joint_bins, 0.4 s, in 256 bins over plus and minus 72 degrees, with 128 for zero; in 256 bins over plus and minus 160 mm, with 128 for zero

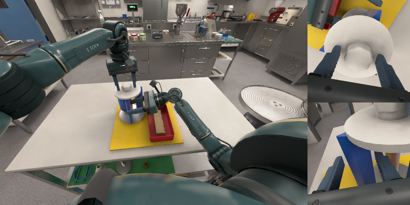R joints 18 19 -11 103 -94 69 -54, 486 -65 1000, 27 93 -24, 96 -28 0, 54. L joints 98 -10 -86 42 -87 97 -129, 543 -72 1078, 0 0 -100, 3 100 0, 62. Torso joints 430. Base. Camera 107 -31 1364, 68 -27 -68, -37 -93 0

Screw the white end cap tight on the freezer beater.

124 137 137 134 137 133 129 126 135 137 133 144 131 131 135 144 128 128 128 128
